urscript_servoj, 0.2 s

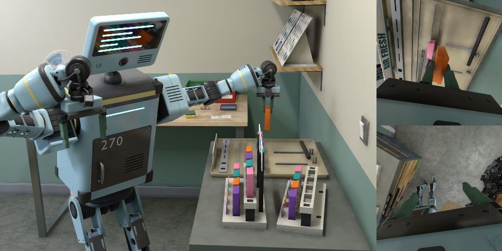R joints 134 56 -83 106 116 -115 57, 380 -299 410, 0 -1 -100, 0 -100 1, 110. L joints -48 71 95 61 -116 112 -101, 107 827 236, -2 2 -100, 74 67 0, 23. Torso joints 490. Base. Camera 1597 -899 833, -74 61 -28, 64 77 -3
servoj([2.3389, 0.9814, -1.4561, 1.8508, 2.0325, -2.0047, 0.9871]) # right
rq_move(0) # right
servoj([-0.8418, 1.2468, 1.6593, 1.0665, -2.0164, 1.9576, -1.7678]) # left
rq_move(201) # left
set_torso([0.490])
set_base([0.000, 0.000, 0.0000])

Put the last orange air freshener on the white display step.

servoj([2.3375, 0.9816, -1.4569, 1.8504, 2.0317, -2.0036, 0.9861]) # right
servoj([-0.8074, 1.2737, 1.5642, 1.1741, -1.9275, 1.9548, -1.6217]) # left
rq_move(254) # left
